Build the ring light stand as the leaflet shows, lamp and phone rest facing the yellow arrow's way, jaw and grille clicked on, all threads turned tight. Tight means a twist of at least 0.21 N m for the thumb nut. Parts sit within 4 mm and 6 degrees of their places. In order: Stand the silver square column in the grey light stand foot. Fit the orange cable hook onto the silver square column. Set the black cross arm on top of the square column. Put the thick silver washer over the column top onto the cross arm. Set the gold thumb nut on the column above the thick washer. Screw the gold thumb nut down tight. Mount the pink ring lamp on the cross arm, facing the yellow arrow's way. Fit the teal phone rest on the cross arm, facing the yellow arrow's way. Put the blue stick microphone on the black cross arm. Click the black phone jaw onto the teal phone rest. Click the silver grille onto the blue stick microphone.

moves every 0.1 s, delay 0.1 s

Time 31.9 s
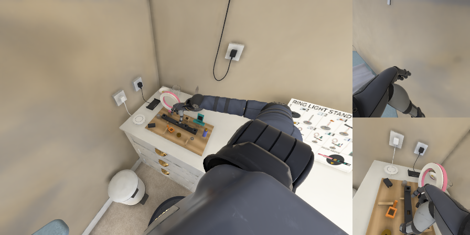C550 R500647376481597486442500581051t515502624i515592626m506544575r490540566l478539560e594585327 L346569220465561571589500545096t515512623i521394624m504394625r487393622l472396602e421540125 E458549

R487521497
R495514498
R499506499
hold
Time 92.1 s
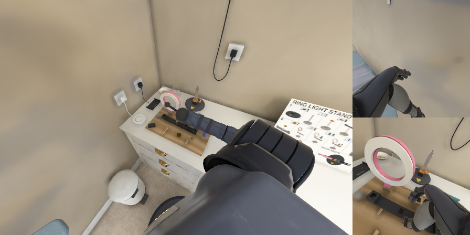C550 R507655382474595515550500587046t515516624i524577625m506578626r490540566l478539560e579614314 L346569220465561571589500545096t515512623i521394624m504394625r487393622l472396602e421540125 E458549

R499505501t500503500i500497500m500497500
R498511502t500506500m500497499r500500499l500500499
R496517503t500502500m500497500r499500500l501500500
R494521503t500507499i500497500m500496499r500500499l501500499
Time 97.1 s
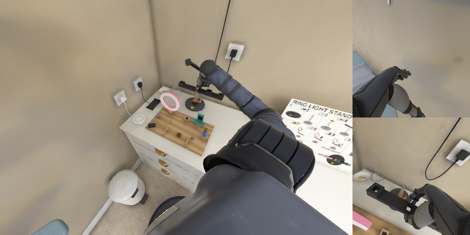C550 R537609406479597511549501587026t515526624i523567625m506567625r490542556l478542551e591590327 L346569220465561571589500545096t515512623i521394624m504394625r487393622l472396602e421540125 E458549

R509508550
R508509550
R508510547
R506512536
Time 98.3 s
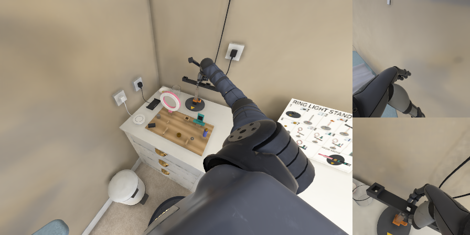C550 R543622440480597512549500587026t515526624i523567625m506567625r490542556l478542551e574589339 L346569220465561571589500545096t515512623i521394624m504394625r487393622l472396602e421540125 E458549

R500501500
R500503499
R500504499
R499505499
R499505499
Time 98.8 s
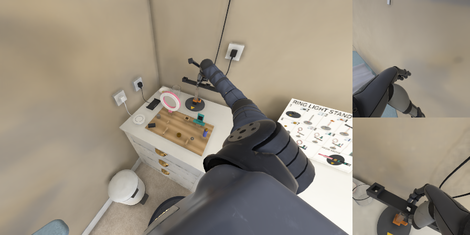C550 R543623440480597512549500587026t515526624i523567625m506567625r490542556l478542551e574590339 L346569220465561571589500545096t515512623i521394624m504394625r487393622l472396602e421540125 E458549

R500505500
R500505500
R500505500
R500505500
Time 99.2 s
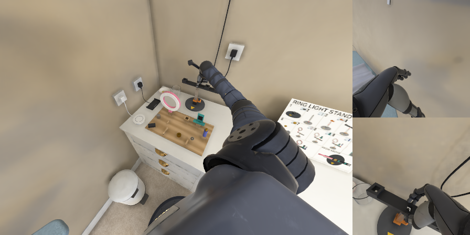C550 R543625440480597512549500587026t515526624i523567625m506567625r490542556l478542551e574591339 L346569220465561571589500545096t515512623i521394624m504394625r487393622l472396602e421540125 E458549

R500505499
R500505499
R500504500
R500505500
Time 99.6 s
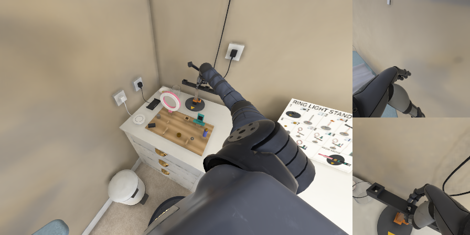C550 R543628440480597512549500587026t515526624i523567625m506567625r490542556l478542551e573592338 L346569220465561571589500545096t515512623i521394624m504394625r487393622l472396602e421540125 E458549

R500505500
R500505499
R500505499
R500504500
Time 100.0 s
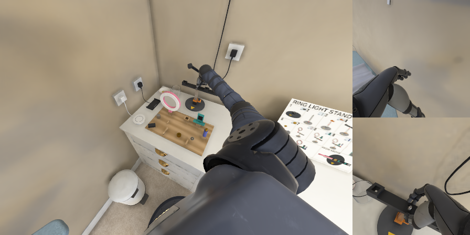C550 R543631440480597512549500587026t515526624i523567625m506567625r490542556l478542551e573593338 L346569220465561571589500545096t515512623i521394624m504394625r487393622l472396602e421540125 E458549

hold
R500503500500500499500
hold
hold
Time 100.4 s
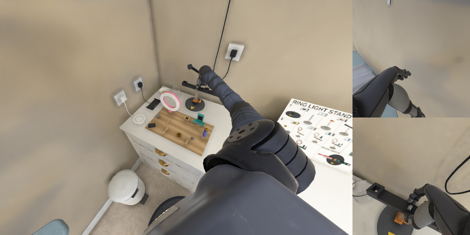C550 R543631440480597513549499587026t515526624i523567625m506567625r490542556l478542551e573593338 L346569220465561571589500545096t515512623i521394624m504394625r487393622l472396602e421540125 E458549

R500500501500500500500
hold
hold
hold
hold
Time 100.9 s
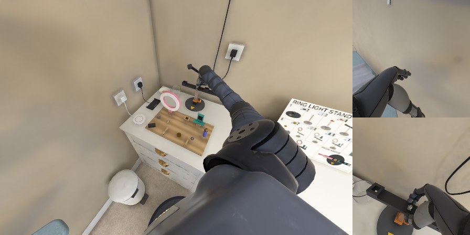C550 R543631440480597513549499587026t515526624i523567625m506567625r490542556l478542551e573593338 L346569220465561571589500545096t515512623i521394624m504394625r487393622l472396602e421540125 E458549

R500500500
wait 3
Rt501515496i499491498m500493498
Rt500505499i500497499m500498499
Rt500499500i500501500m500501500
Rt500498500i500502500m500502500
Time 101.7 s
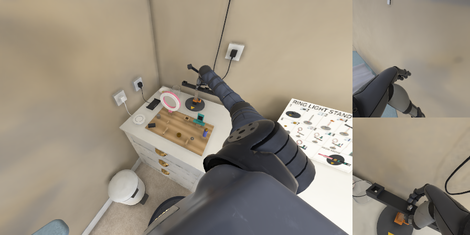C550 R543631440480597513549499587027t515525624i523567626m506568625r490542556l478542551e573593338 L346569220465561571589500545096t515512623i521394624m504394625r487393622l472396602e421540125 E458549

Rt500497500i500504500m500503500
Rt500496500i500505500m500504500
Rt500494500i500506500m500506500r500498503l500500503
Rt500496500r500498506l501498505
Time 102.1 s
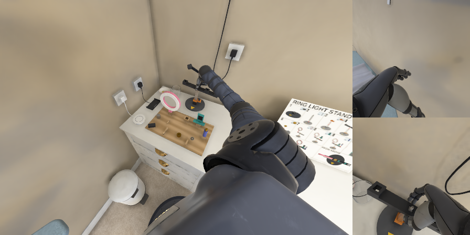C550 R543631440480597513549499587036t515521624i524573626m506572625r490542556l478542551e573593338 L346569220465561571589500545096t515512623i521394624m504394625r487393622l472396602e421540125 E458549

Rl500499503
Rl501498505
R500499500r500500502
R501496499r500500502
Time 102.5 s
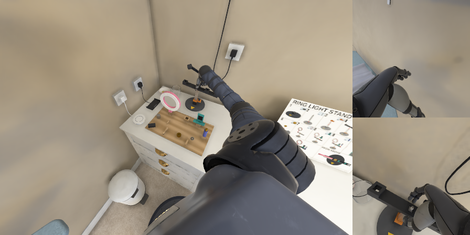C550 R543631440480597513549499587043t514518624i523576626m506576625r490540562l479539557e573593338 L346569220465561571589500545096t515512623i521394624m504394625r487393622l472396602e421540125 E458549

R502490498r500500502l500500502
R503480495500499500500r500500502
R502474493499498500500r500500502
R500479492499497499500
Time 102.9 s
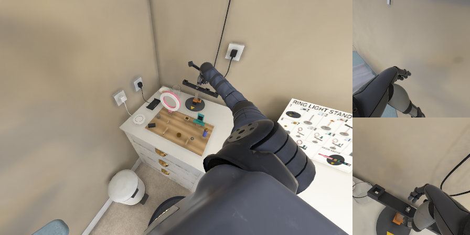C550 R544626439480597513549499587043t514518624i523576626m506576625r490540564l478539559e575591338 L346569220465561571589500545096t515512623i521394624m504394625r487393622l472396602e421540125 E458549

R499487493500497499500
R499495496
hold
hold
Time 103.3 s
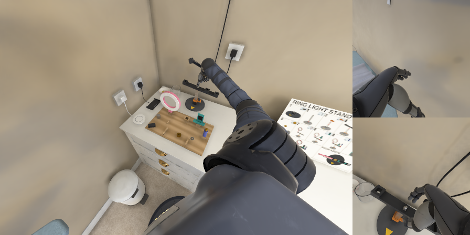C550 R544620436481597512546498589043t514518624i523576626m506576625r490540566l478539560e578589337 L346569220465561571589500545096t515512623i521394624m504394625r487393622l472396602e421540125 E458549

hold
Rt500496501i499505501m500495497
Rt500487502i497516502m499479485
Rt501477500i495523500m499473470
Rt501476498i494523497m500476457
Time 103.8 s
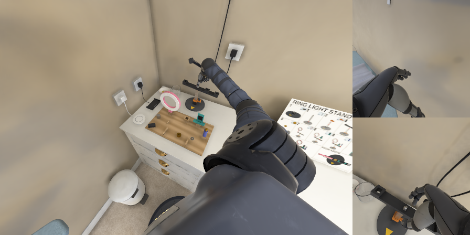C550 R544620436481597511546499589050t514509626i522588628m505561615r490540566l478539560e578589337 L346569220465561571589500545096t515512623i521394624m504394625r487393622l472396602e421540125 E458549

Rt501483497i495514496m501488467
Rt500492498
Rm501499494
Rm500500497
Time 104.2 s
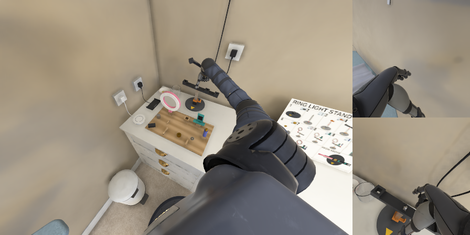C550 R544620436481597511546499589071t515488623i516606624m506543576r490540566l478539560e578589337 L346569220465561571589500545096t515512623i521394624m504394625r487393622l472396602e421540125 E458549

hold
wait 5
R496501496499499500500t500511501i499487502
R490503492499497499500t500516501i499481498
R481507484500494498500t500514498i500484495
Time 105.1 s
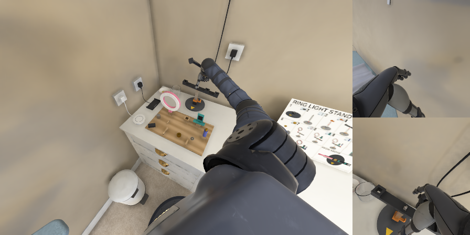C550 R543620435480597511545499589067t515491624i515603624m506543574r490540566l478539560e578589337 L346569220465561571589500545096t515512623i521394624m504394625r487393622l472396602e421540125 E458549

R473512476499491498500t500511492i501487485
R468515471498489498500t500512485i501489486
R467516467498488497500t501510486i501490490
R471518463499488497500t501510490i500497496e510506489
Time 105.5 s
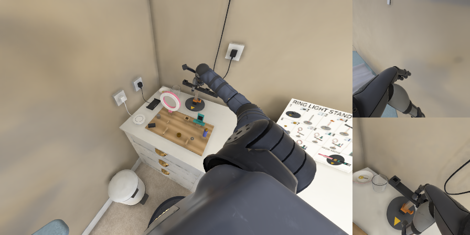C550 R532625426483598507534499594036t516510616i516579611m506543574r490540566l478539560e579593334 L346569220465561571589500545096t515512623i521394624m504394625r487393622l472396602e421540125 E458549

R477519459499488497500t500504496i500497499
R484519456499488497500t500502498
R489519455499489497500t500502499
R492520454498488497500t501506499i501496499m500500498r500500498l501500498
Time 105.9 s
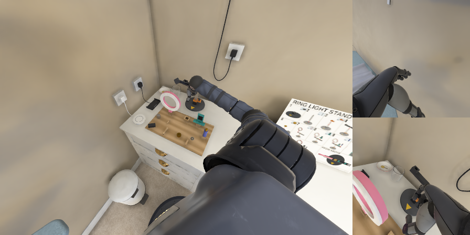C550 R522633408487599503516499599025t516518607i516574608m506543574r490540566l478539560e585596328 L346569220465561571589500545096t515512623i521394624m504394625r487393622l472396602e421540125 E458549

R492520454499488497500t500501500i500499500m500501500r500500501l501500500
R494520454499489497500i500501500m500500501r500500501
R498520453499488497500l500500501
R505519454500488497500
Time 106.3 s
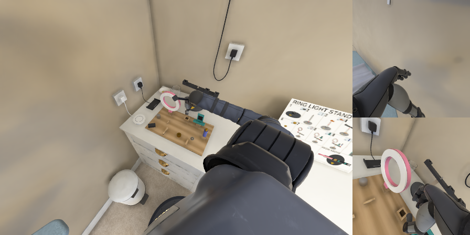C550 R518642387492600500498499600022t516521606i517572607m506544574r490540566l479539560e593596320 L346569220465561571589500545096t515512623i521394624m504394625r487393622l472396602e421540125 E458549

R512518455500488497500
R518517456500488497500e527481478
R522517458500488497500
R520520464499490497500
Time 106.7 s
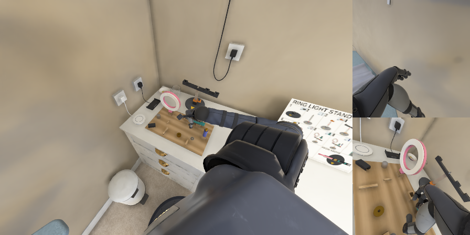C550 R523650366496600500479499598023t516520606i517573607m506543574r490540566l479539560e604591310 L346569220465561571589500545096t515512623i521394624m504394625r487393622l472396602e421540125 E458549

R516522472499492497500
R509520485
R503516495
R500509500500500500500
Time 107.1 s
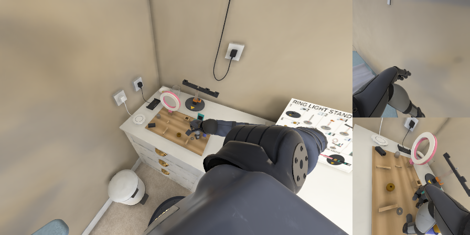C550 R530659354500600499468501595023t516520606i517573607m506543574r490540566l479539560e610588301 L346569220465561571589500545096t515512623i521394624m504394625r487393622l472396602e421540125 E458549

hold
hold
hold
hold
hold
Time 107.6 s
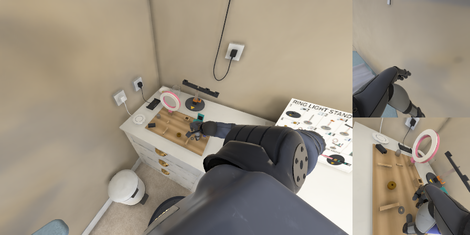C550 R530661354500600499468501595023t516520606i517573607m506543574r490540566l479539560e609589300 L346569220465561571589500545096t515512623i521394624m504394625r487393622l472396602e421540125 E458549

R500507500t500502500i500499500
R500514500t501506499i501495499m500500498r500500498l500500498
R499519499t500502500i500498500m500500499r500500499l500500499
R499521500501499500500t501506499i501494499m500500498r500500498l500500498
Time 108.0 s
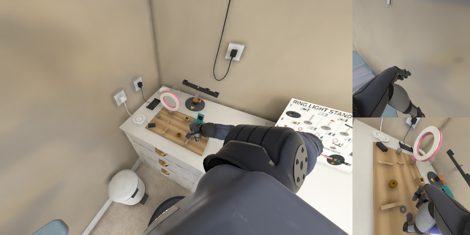C550 R530664354500600499468501595020t516522606i517572607m506543574r490540566l479539559e609591299 L346569220465561571589500545096t515512623i521394624m504394625r487393622l472396602e421540125 E458549

R500519500t500498501i500501501m500500501r500500501l500500501e495509497
R500515500
R500513500
R500511500t500499500
